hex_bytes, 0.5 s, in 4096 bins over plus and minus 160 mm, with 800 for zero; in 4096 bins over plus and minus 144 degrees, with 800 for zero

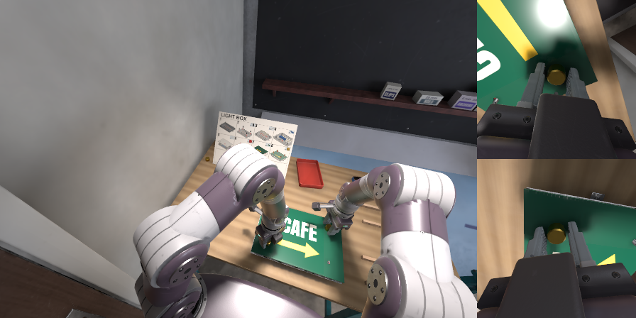R 362 719 349, 0 100 0, 4 0 -100, 35. L 108 719 295, 0 100 0, -85 1 -52, 35. Base. Camera 796, 0 70 72, 100 0 0

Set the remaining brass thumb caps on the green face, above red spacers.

7866A46338027FF6FCA165959B36798007FF750A19800800800
